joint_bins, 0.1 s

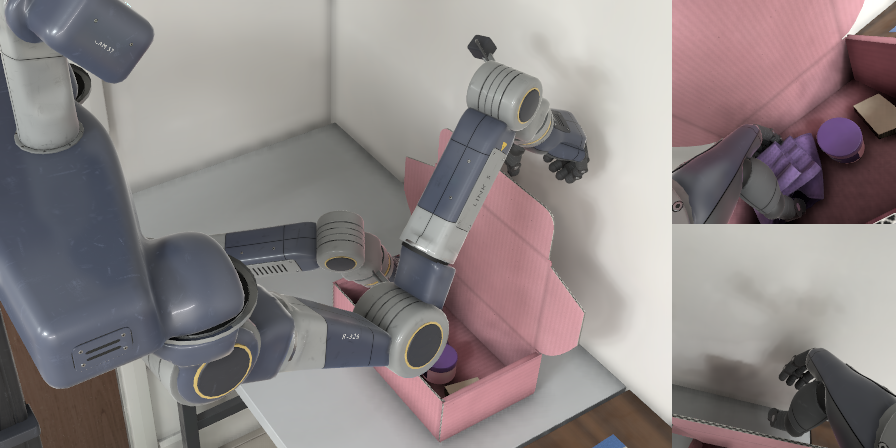R joints -5 66 -9 73 10 -95 33, 654 -64 319, 7 34 -94, 99 -17 1, 42, tips 15 18 124, 21 75 125, 4 75 125, -12 76 122, -27 78 109. L joints -12 22 -25 85 -13 -75 38, 517 8 21, 1 0 -100, -100 0 -1, 76, tips 15 -1 124, 21 -91 126, 4 -92 126, -12 -92 121, -28 -94 108. Torso joints 594. Base. Camera -195 -910 1183, 41 65 -64, 85 -53 1

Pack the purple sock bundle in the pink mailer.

128 128 128 128 128 128 128 112 128 128 128 128 128 128 128 128 128 128 128 128 128 128 128 128 130 128 131 129 124 127 198 128 128 128 128 128 128 128 128 128 128 128 128 128 128 128 128 128 128 128
